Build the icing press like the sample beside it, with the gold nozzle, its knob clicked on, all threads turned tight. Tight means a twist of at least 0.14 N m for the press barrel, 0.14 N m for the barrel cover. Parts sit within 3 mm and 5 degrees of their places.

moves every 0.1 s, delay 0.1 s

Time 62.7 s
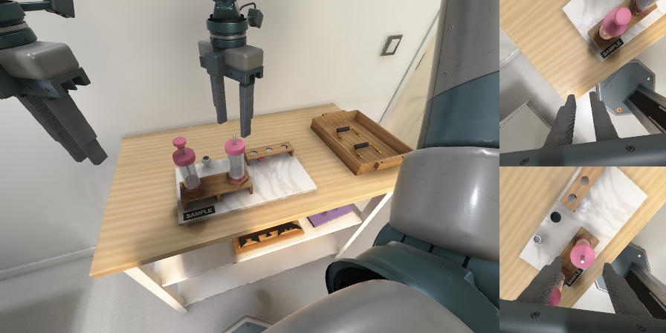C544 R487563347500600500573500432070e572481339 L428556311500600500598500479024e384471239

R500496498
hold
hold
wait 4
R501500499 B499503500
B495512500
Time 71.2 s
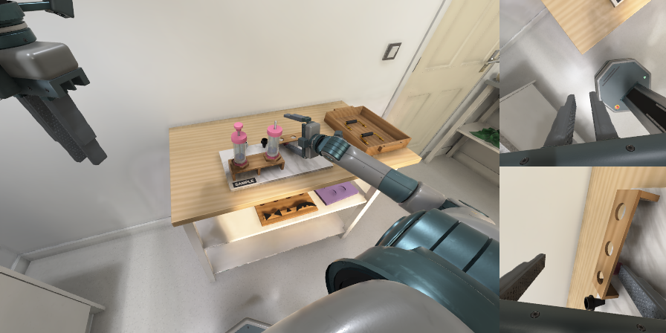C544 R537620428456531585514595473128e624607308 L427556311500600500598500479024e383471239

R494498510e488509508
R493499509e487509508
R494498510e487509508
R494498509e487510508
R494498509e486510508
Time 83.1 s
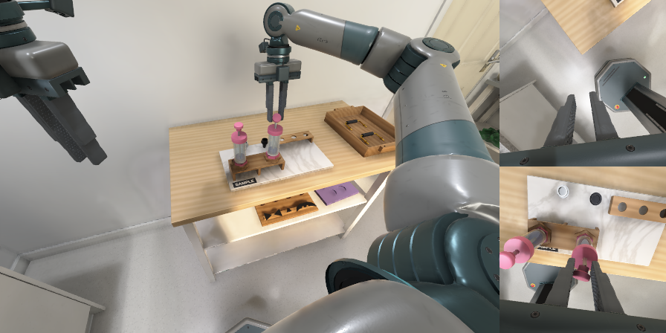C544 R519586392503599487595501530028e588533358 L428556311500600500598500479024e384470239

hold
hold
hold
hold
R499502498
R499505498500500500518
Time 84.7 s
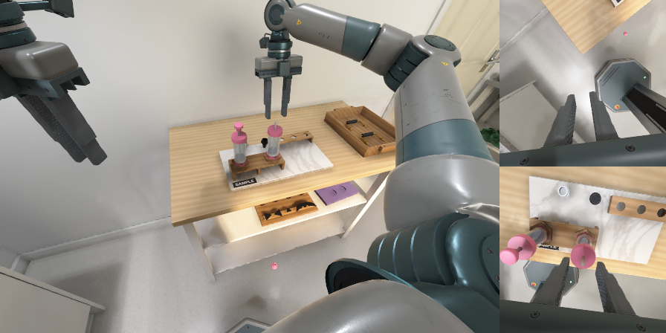C544 R520580392503599486595501530046e588529357 L428556311500600500598500479024e384471239

R527465502e511472488
R536468504e516474485
R541473507e517478485
R540478507e517483485
R531483505e511486489
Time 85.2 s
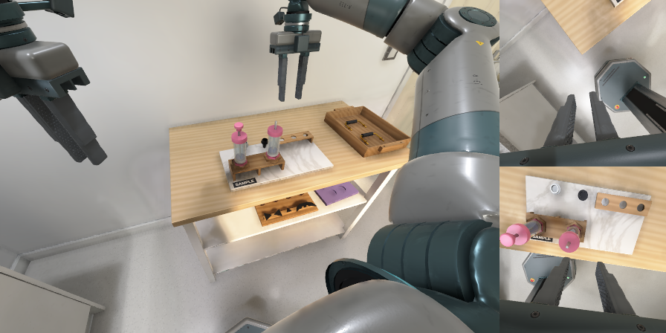C544 R533566395503599486595501530046e595519351 L428556311500600500598500479024e384471239

R521488503e507490492
R511493500
hold
R501498499
hold
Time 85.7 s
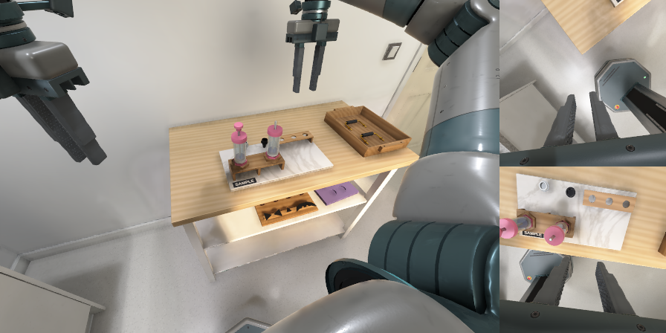C544 R540563396503599486595501530046e598516348 L427556311500600500598500479024e384471239

hold
hold
R496501502 L500499498500494500500
R492503507501500500517 L500499498500488500500
R483508517502500500500 L499499498500483500500
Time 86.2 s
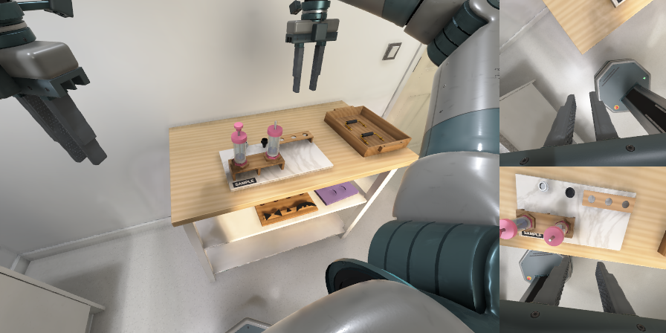C544 R540563397503599486595501530046e597516349 L427556311500600500598500482024e384470239

R475512526503500501536 L499499499500481500500
R467517535504500501500 L499499499500481500500
R463519541505500501522 L499500499500481500500
R460521544506499501500e451502520 L500500498501481500500
R459521545506499501522e447503519 L500499498501481500500
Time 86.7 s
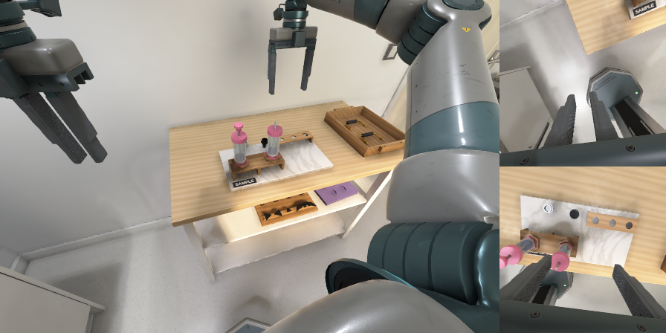C544 R526570412502600491595501530106e582517356 L427556311500600500599500512024e388467237

R459521545506500502500 L500499497500481500500e505497501
R460520544506500502500 L500499498500481500500e499502504
R462519542506500502500 L500500498500481500500
R466517537506500501500 L499499499500481500500
R474513528 L499499498500482500500e501501503
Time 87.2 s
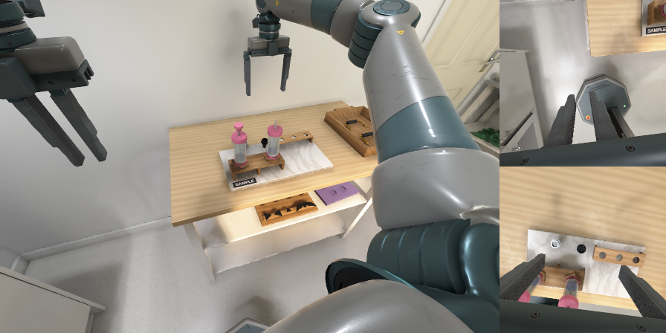C544 R511579429500600497595501531128e563519362 L428556311500600500593500537024e389466237

R483508518 L500499498500483500500e496505504
R491503508 L501499497500488500500
L500499498
hold
R500499499
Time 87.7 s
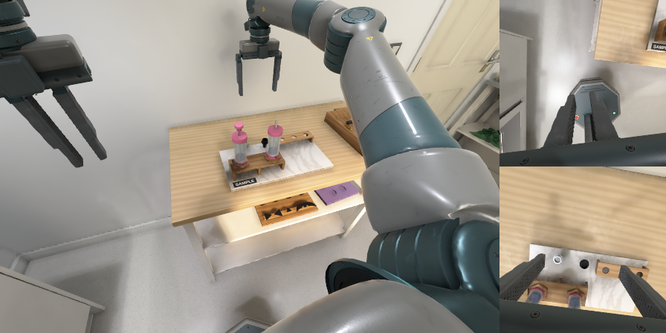C544 R506582436500600500595500530128e551522364 L428556310500600500584500554024e389466237

hold
hold
hold
B499498500
B498490500
B496478500
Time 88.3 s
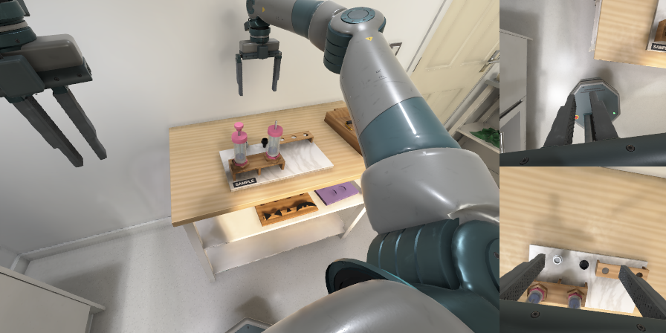C544 R506582436500600500595500530128e552522364 L428556311500600500584500554024e390466238

B494466499
B492457499
R506501500 B491449498
B490442498
B489438498
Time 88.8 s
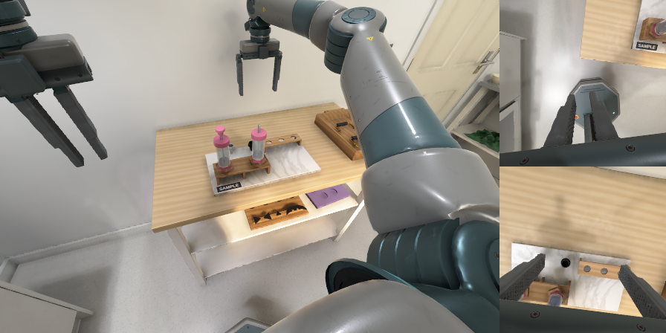C544 R506582436500600500595500530128e555522365 L428556311500600500584500554024e392466239

B488436499
B488436499
B489438498
B490443498
B491450498
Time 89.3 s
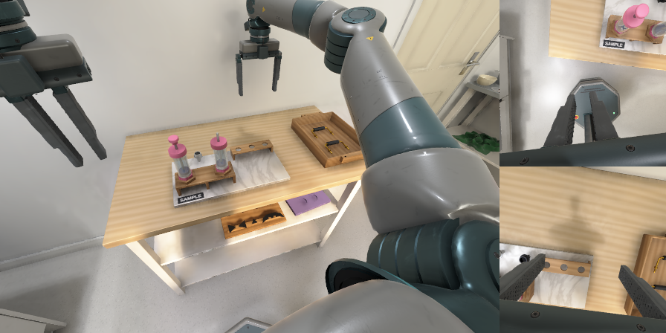C544 R505582436500600500595500530128e553522365 L428555310500600500584500554024e391466238

B492458499
B494467499
B496478500
B498490500
hold
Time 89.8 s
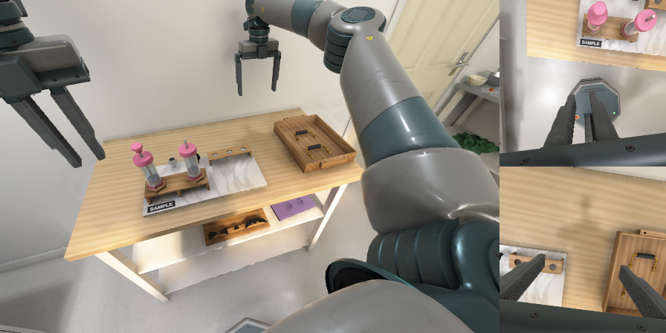C544 R505582436500600500595500530128e550522363 L427555310500600500584500554024e387467236

B500500500
B500498500
B499496500
B499495499
B499494500
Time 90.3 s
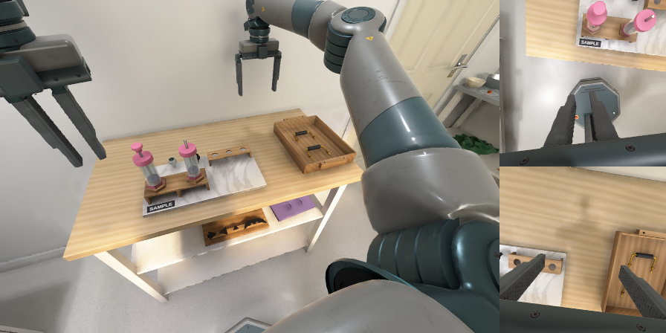C544 R506582436500600500595500530128e552522364 L428556311500600500584500554024e390466238

B499493500
B498493500
B498493500
B499492500
B499491500
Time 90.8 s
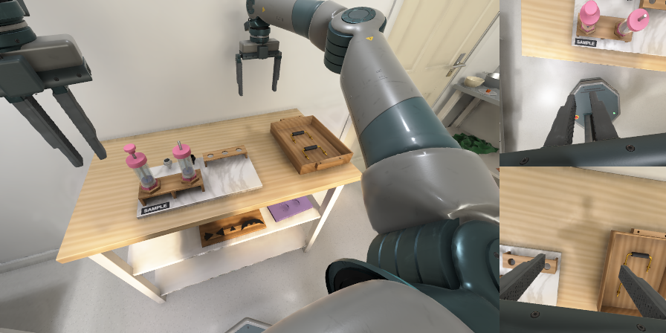C544 R506582436500600500595500530128e552522364 L428556311500600500584500554024e389466237

B498490499
B498489500
B498489500
B498489500
B498490499
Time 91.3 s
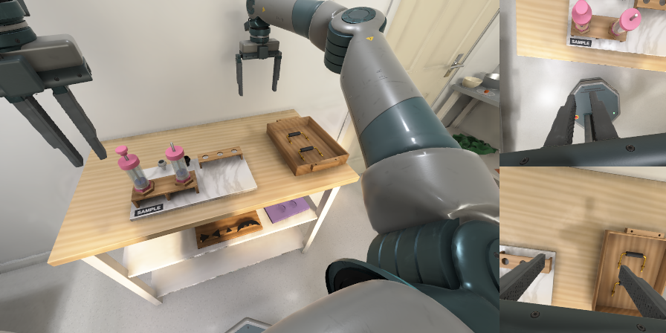C544 R506582436500600500595500530128e551522364 L428556311500600500584500554024e389466237

B498489500
B498489500
B498489500
B498490499
B498490499
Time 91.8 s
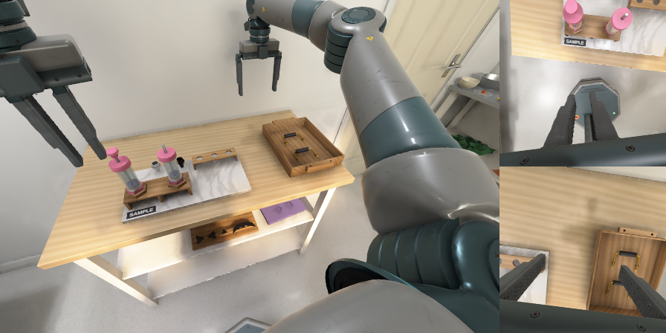C544 R506582436500600500595500530128e552522364 L428556311500600500584500554024e389466237

B498491500
B499491500
B499492500
B499493500
B499494500
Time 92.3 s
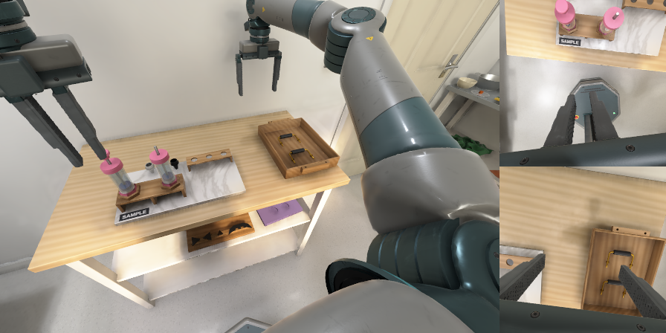C544 R506582436500600500595500530128e551522364 L428556311500600500584500554024e389466237

B499494500
B499495500
B499496500
B499497499
hold
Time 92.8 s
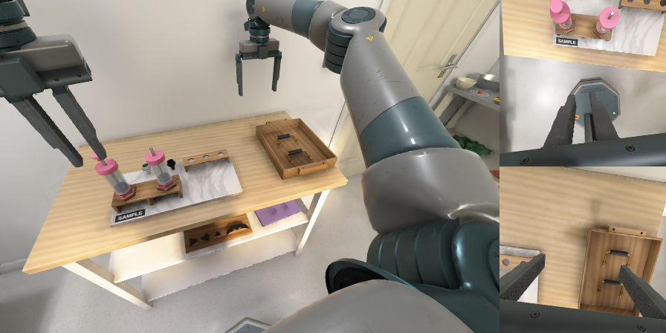C544 R505582436500600500595500530128e551522364 L428556310500600500584500554024e389466237

hold
hold
B500499501
hold
B500499500
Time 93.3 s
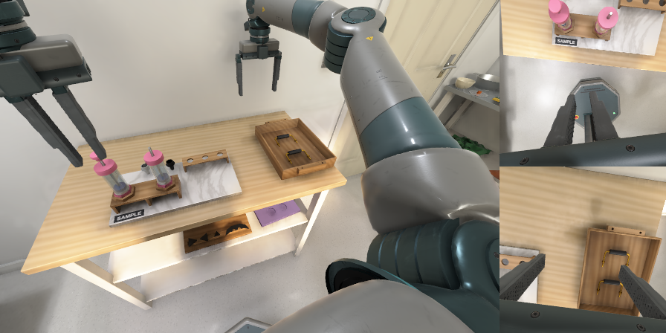C544 R506582436500600500595500530128e551522364 L428556311500600500584500554024e389466237

B500498499
hold
B499497500
hold
B499497500
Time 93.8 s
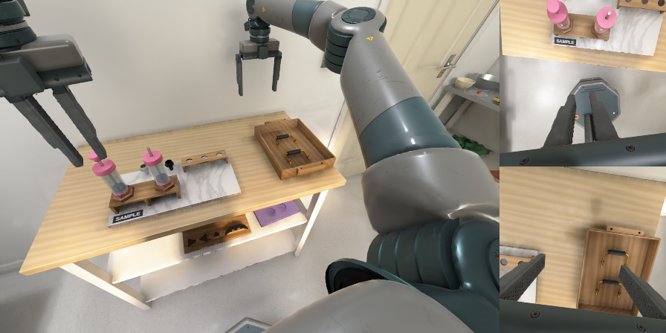C544 R506582436500600500595500530128e551522364 L428556311500600500584500554024e389466237

B500497500
B500496500
B499496500
B499495500
B499495500
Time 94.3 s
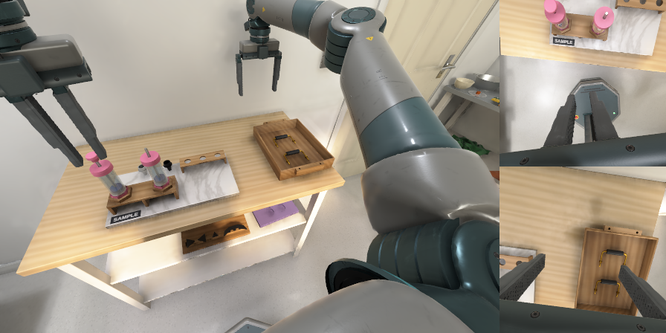C544 R506582436500600500595500530128e551522364 L428556311500600500584500554024e389466237

B499496500
B499496500
B499495500
B499494500
B499494500
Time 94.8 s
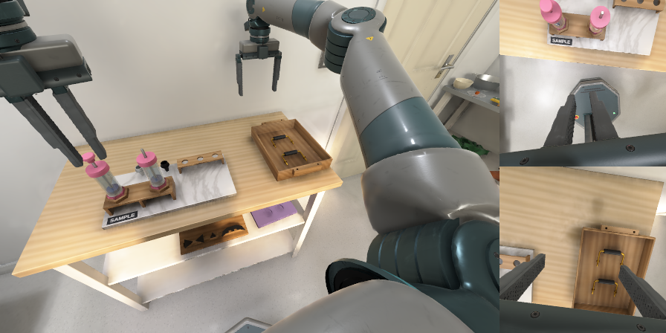C544 R506582436500600500595500530128e551522364 L428556311500600500584500554024e389467237

B499494500
B499494499
B498494499
B498494500
B498494501
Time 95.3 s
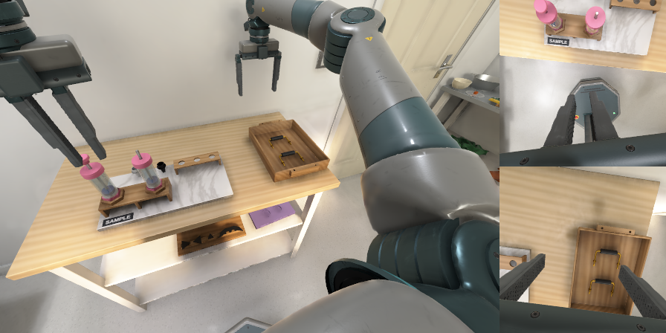C544 R505582436500600500595500530128e550522364 L427556311500600500584500554024e388467237

B498494500
B497494500
B497493500
B497493501
B497494501
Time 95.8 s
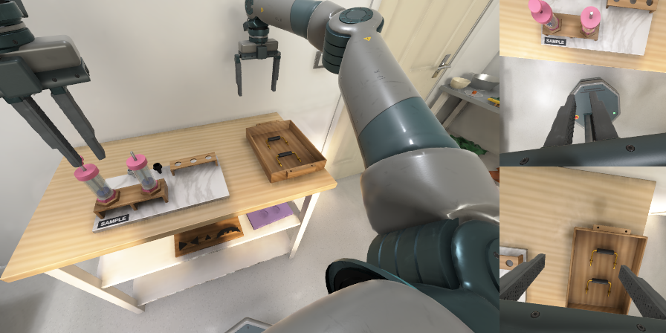C544 R504582436500600500595500530128e549522364 L426556311500600500584500554024e387467237

B497495501
B498495501
B498495501
B498496501
B498496500
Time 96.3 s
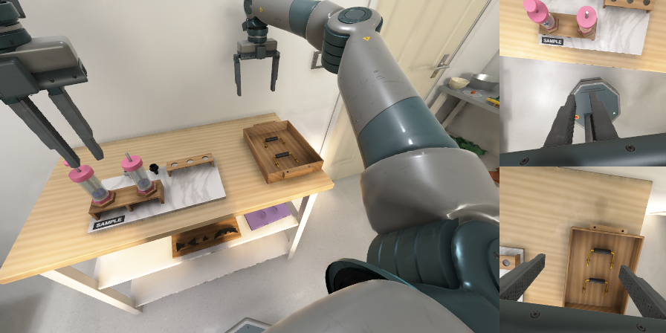C544 R504582436500600500595500530128e548522364 L426556311500600500584500554024e386467237

B498496500
B499497501
B499498501
B500498500
B500498500
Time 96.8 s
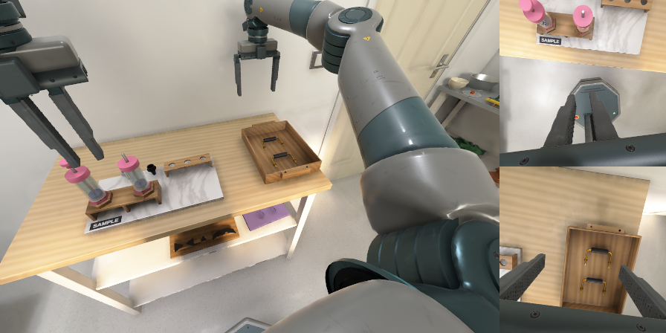C544 R504582436500600500595500530128e548522364 L426556311500600500584500554024e386467237

B500498500
B500498500
hold
B500499500
hold
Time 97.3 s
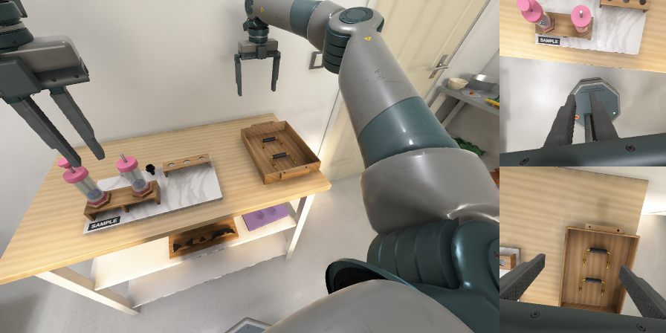C544 R504582436500600500595500530128e549522364 L426556311500600500584500554024e387467237

hold
B500499500
B498491500
B496476499
B493462499
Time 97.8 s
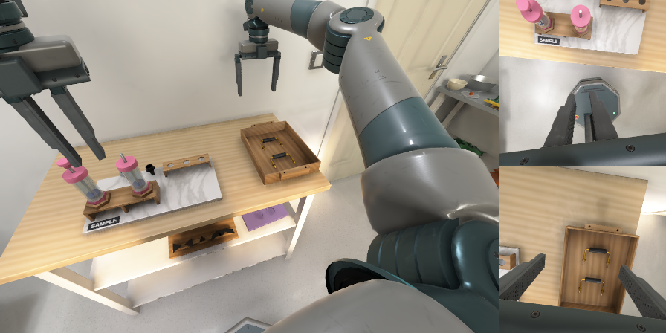C544 R505582436500600500595500530128e553522365 L427556311500600500584500554024e391467238

B492454499
B493454498
B495462497
B498478498
B499494498
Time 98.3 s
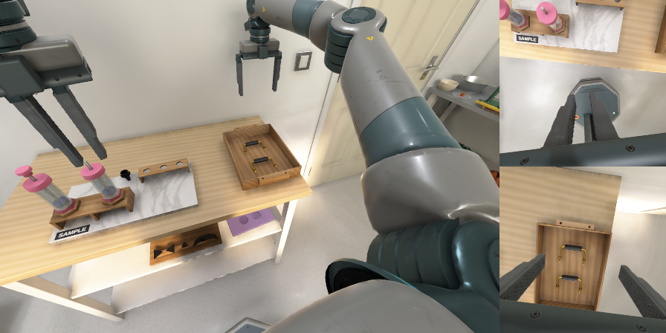C544 R505583436499600500595501530128e549522363 L427555310499600500584501554024e387466237

B493503496
B481505492
B469505487
B459505483
B450505479
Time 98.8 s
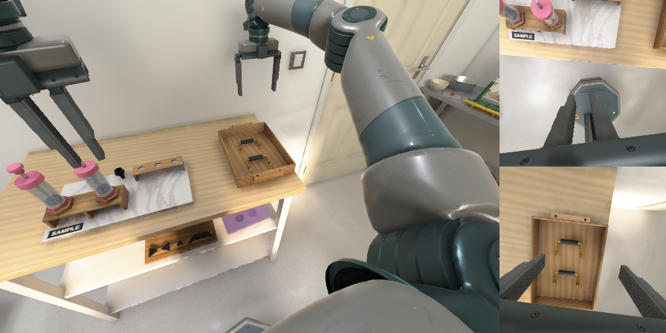C544 R506582435501600500595499531128e555522363 L428556310501600500584499554024e391466235

B442506477
B437508475
B434509474
B433510473
B432510472
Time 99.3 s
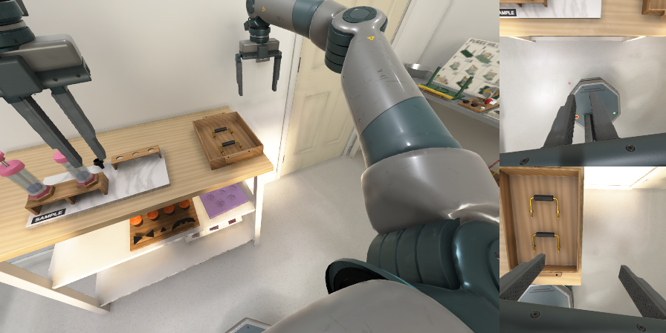C544 R505582436500600500595500530128e554522360 L428556310500600500584500554024e390466234

B433509472
B436508474
B441508476
B447507479
B455506482
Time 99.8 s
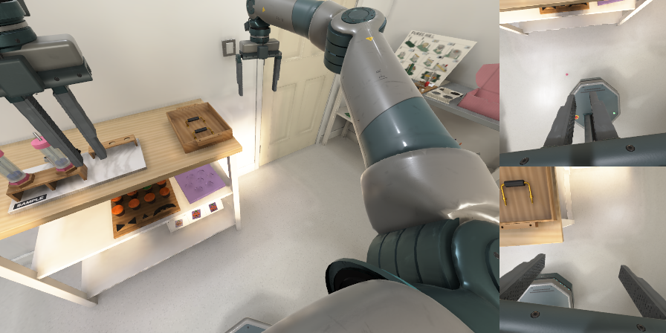C544 R505582436500600500595500530128e552522362 L427555311500600500584500554024e389467236

B465504486
R499500500 B475503489
B485502494
hold
hold
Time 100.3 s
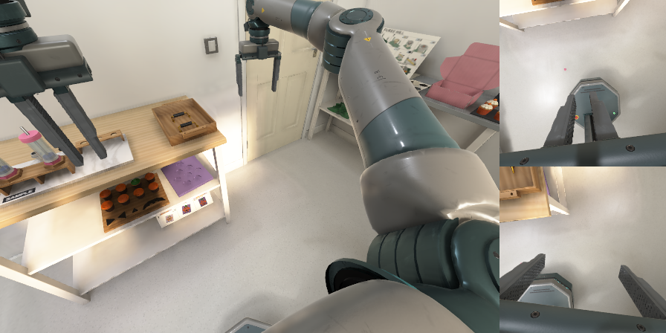C544 R505582437500600500595500530128e549523365 L427556311500600500584500554024e388467239

hold
hold
hold
hold
hold
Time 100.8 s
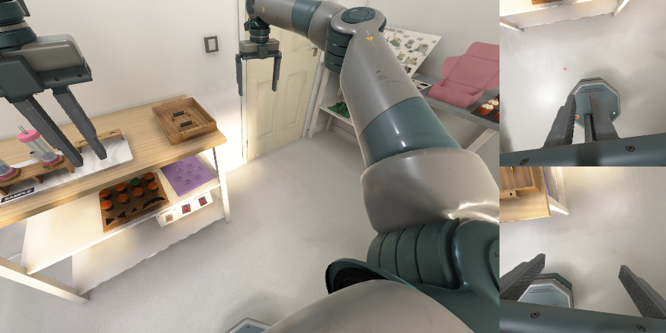C544 R506582436500600500595500530128e551522364 L428556310500600500584500554024e389466237

hold
hold
hold
hold
hold
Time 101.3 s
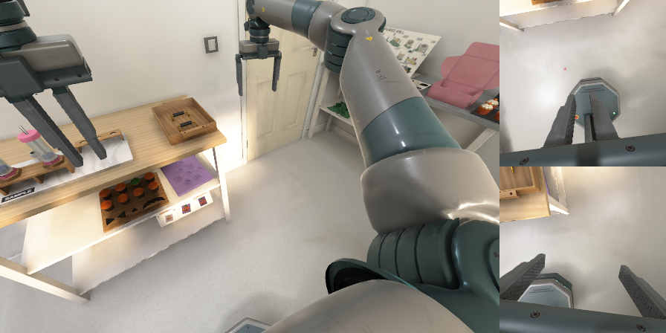C544 R505582436500600500595500530128e551522364 L428556311500600500584500554024e389466237

R498497491500500501500 L496504496500501500500
R494497485499500503500 L491511494500502500500
R490495473498499506500 L483524489500504500500
R486493463497498508500 L477534485500506500500
R483491455496498511500 L471545481500509500500
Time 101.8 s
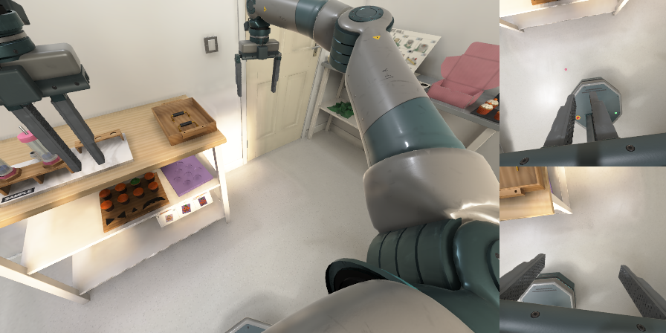C544 R503582431496600499595504531128e559521363 L424561309500600500586500551024e384469236

R482491452496498513500 L468551479500511500500e461531497
R481491452495498515500 L467555478500513500500e455540497
R481491452494497515500 L467557478500514500500e451549497
R480490451493497516500 L469558479500516500500e452553497
R480490451493497517500 L470559479500516500500e453557496
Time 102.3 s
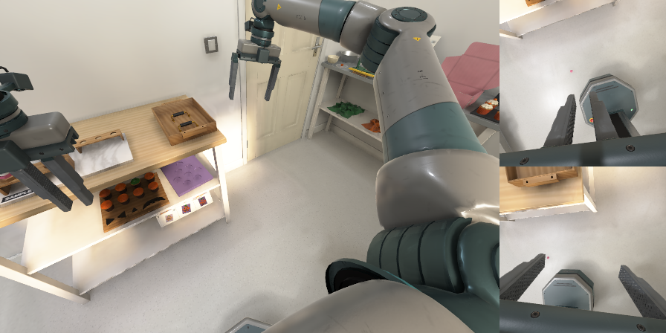C544 R496578412477597492591524533128e576523360 L411583301500600500593500536024e366486234

R480489450492497519500 L472560480500517500500e458558496
R481489451492496520488 L474561480501518500500e463556493
R481489451491496520500 L476561481501519500500e466560492
R480488451491496520482 L477562481501519500500e471557492
R480488451491496520500 L478563481500519501500e473561492
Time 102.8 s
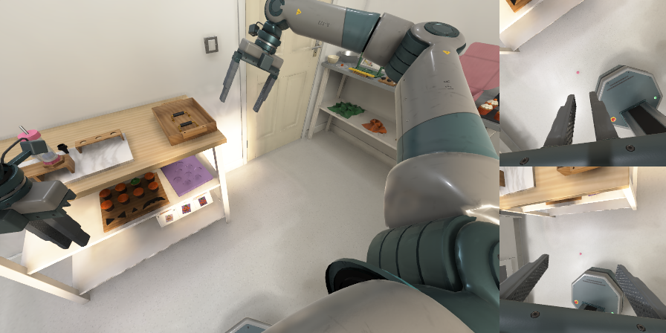C544 R487574392453586481579551534103e590529356 L399609293501600500600499510024e349510231

R480488451490496520486 L480563482500520501504e478561493
R481488451490496520500 L482564482500520501500
R482487451490496520486 L484564484500521500500e484559490
R482487452490496520500 L486565484501521500500
R483487452490497519486 L488566485501521500505e490554491
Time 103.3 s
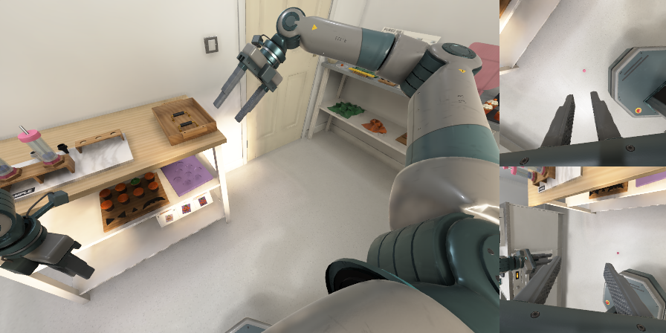C544 R479569371433566467560575529073e600537353 L391637286500600499598500480028e341535227

R482487452490497518500 L489566485501520500500e494549494
R483487452491497518491e506514497 L491566486500520500500e496554493
R484488452491497517500e508515496 L492567486500520500500
R484487453491497516500 L494567487501520500505
R485488452492497515500 L496568487501519500500e504550498
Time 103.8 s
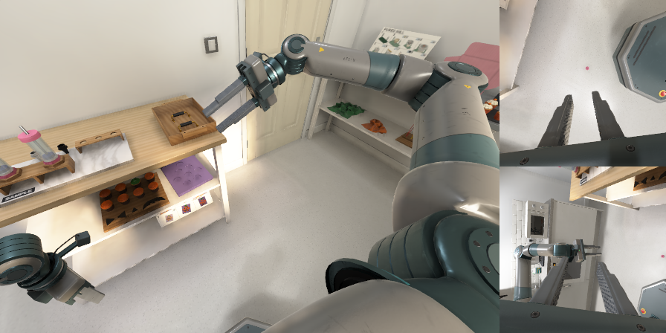C544 R472565351420542457537591520050e605544350 L387666280501600499587499452038e340557225

R485488453492497514500 L498567488501518501500e506549500
R485488453493497512500 L500567489501518501500
R486489456494498511500 L501567490501517500500
R489491463495498508500 L502567490501517500500e512547503
R492493473497499506500 L503568490500515500500e514548503
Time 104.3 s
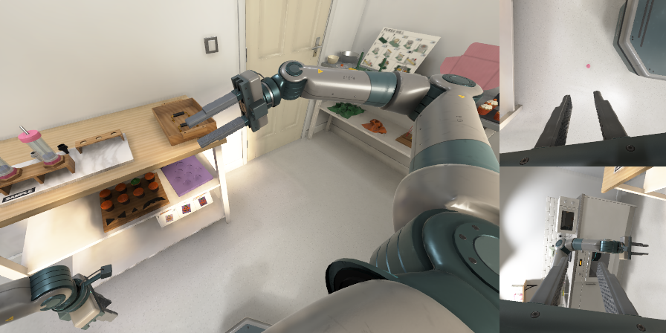C544 R465560332416522451519598511050e605550351 L386695276500600500571500430038e343576226

R496496484 L503568490500514500500e517547506
R498497492 L504566491501513500500e519542511
L503562491501512500500
L503556492501510501500
L502544493501507501500
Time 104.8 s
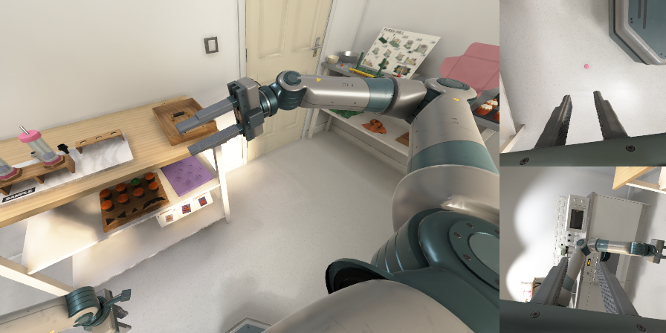C544 R464559327415518450515598509050e605551351 L388724272500600500556499417038e351595230

L502530495
L501515497501502500500
hold
L500501500
hold
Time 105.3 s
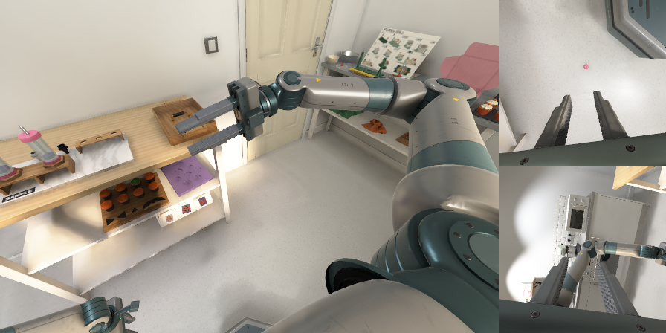C544 R464559327415518450515598509050e605551351 L388734271500600500551500414038e354600230

hold
hold
hold
hold
R501500499 L501499500
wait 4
R500500499 L500500500
R500502499e498504501 L500502500e501502504
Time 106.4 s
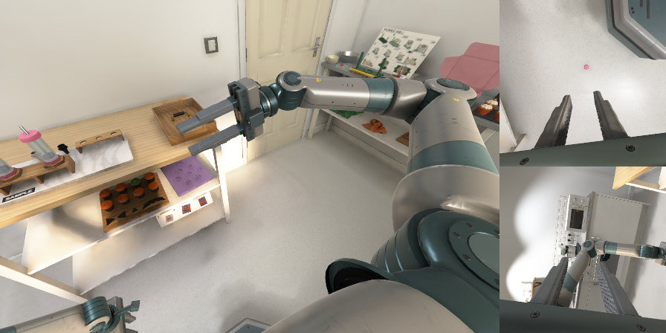C544 R464559327415518450515598509050e605551351 L388734271500600500551500414038e354600230

R500506499e498507501 L500506499e500506504
R500510498e498512501 L500510499e500510504
R500514498e498516501 L500514499e500515502
R500517498e498519501 L500517500e501519502
R500521499e498523501 L500522499e501523501
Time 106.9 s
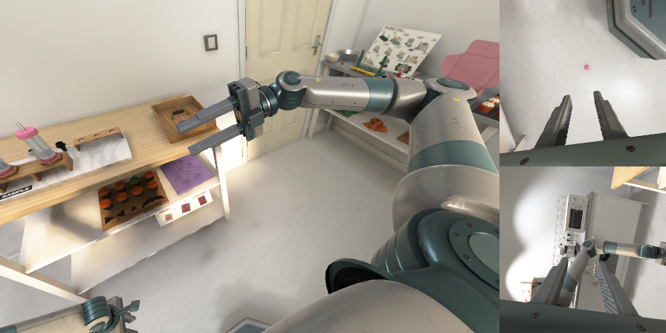C544 R464559327415518450515598509050e605551351 L388734271500600500551500414038e354599231

R500525499e498526501 L500526499e502527502
R500529499e498528501 L500529499e503529502
R500529499e498527501 L500528499e503529502
R500528499e498527501 L500527500500500500500e502528502
R501526498e498527501 L500527500e501528501
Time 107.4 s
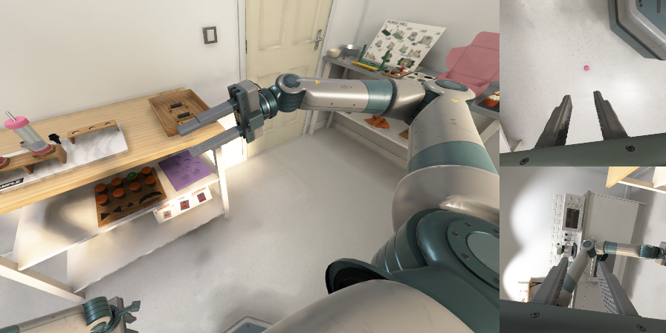C544 R464561328415518450515598509050e605550351 L388735271500600500551500414038e355599231

R501525498e498527501 L500526500e501528501
R500525498e498527501 L500525499e501527501
R500524499e498525501 L500523499e500525501
R500524499e498526501 L500524499e500526501
R500525499e498527501 L500526500e500527501
